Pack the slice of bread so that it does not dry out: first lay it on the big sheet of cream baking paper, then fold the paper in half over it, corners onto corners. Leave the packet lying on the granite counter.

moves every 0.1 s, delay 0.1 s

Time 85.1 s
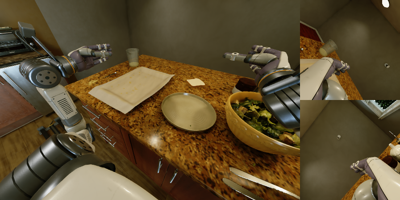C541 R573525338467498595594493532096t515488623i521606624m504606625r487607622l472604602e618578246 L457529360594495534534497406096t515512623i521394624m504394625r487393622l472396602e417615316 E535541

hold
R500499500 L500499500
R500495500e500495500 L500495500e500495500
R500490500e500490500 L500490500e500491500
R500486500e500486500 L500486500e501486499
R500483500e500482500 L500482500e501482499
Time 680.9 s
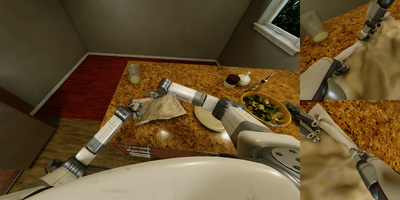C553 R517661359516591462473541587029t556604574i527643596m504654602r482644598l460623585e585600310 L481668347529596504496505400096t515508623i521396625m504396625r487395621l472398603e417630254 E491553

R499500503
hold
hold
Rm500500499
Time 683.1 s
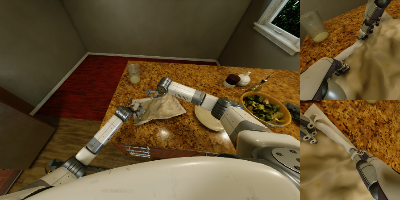C553 R517661360516591463473540587029t556604574i527643596m504653602r482644598l460623585e585600311 L481668347529596504496505400096t515508623i521396625m504396625r487395622l472398603e417630254 E491553

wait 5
Lr501501500
hold
hold
hold
hold
Lm499500500r499500500
hold
hold
hold
Lm500500501
hold
hold
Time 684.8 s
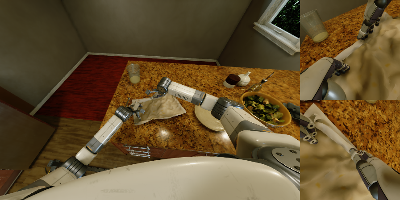C553 R517661360516591463473540587029t556604574i527643596m504653602r482644598l460623585e585600311 L481668347529596504496505400096t515508623i521396625m504396625r488395621l472398603e417630254 E491553

hold
hold
hold
hold
hold
hold
Lm500500499
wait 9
Lr500500501
hold
hold
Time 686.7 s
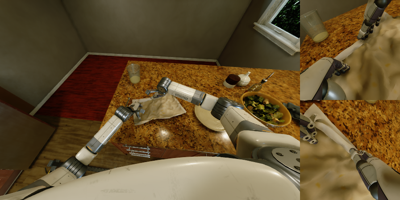C553 R517661360516591463473540587029t556604574i527643596m504653602r482644598l460623585e585600311 L481668347529596504496505400096t515508623i521396625m504396625r488395622l472398603e417630254 E491553

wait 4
Lr500500499
hold
hold
Lm500500501
hold
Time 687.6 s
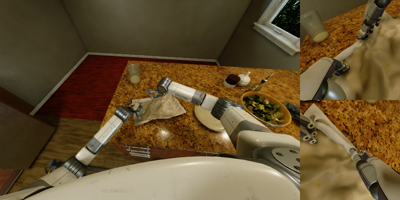C553 R517661360516591463473540587029t556604574i527643596m504653602r482644598l460623585e585599311 L481668347529596503496505400096t515508623i521396625m504396625r488395621l472398603e417630254 E491553

hold
hold
hold
R500494497500501501500
R501486494501502502500
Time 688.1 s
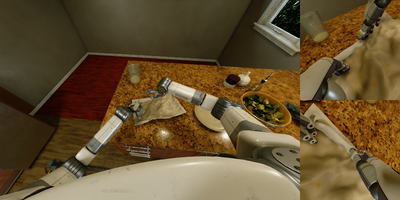C553 R517660359516591463474540588029t556604574i527643596m504653602r482644598l460623585e586599310 L481668347529596504496505400096t515508623i521396625m504396625r488395621l472398603e417630254 E491553

R502482493502502502500
R504481493502502502500
R507476494501503502500
R512471495501505501500
